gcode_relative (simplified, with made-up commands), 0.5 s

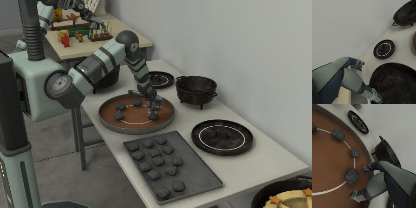R 559 -111 799, 0 -1 -100, 95 31 0, 62, tips 12 2 105, 20 77 106, 5 77 105, -8 35 50. L 565 398 1068, 1 -1 -100, -100 -1 -1, 81, tips 13 11 103, 20 -89 104, 5 -89 105, -9 -34 56. Base. Camera -445 -1361 1675, 56 69 -46, 78 -63 0

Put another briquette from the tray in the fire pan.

T1 G91 G1 X-55.3 Y-100.6 Z9.4 A0.1 B-0.2 C-13.0 S68.1
T1 M100 (ring) 0.1 -1.4 4.4
T2 G91 G1 X-0.1 Y-0.6 Z0.2
